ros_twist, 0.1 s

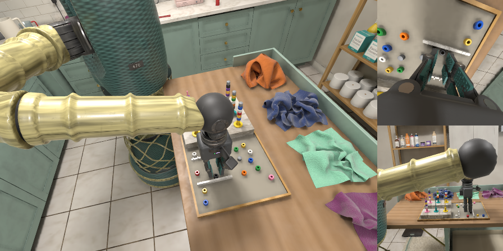R 685 77 864, 1 0 -100, -26 -96 0, 21. Camera 933 -65 1383, -63 21 -75, 43 90 -11

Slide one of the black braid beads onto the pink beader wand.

twist: {linear: {x: 0.003, y: -0.001, z: -0.044}, angular: {x: 0.00, y: 0.00, z: 0.00}}
gripper: {position: 0.021}
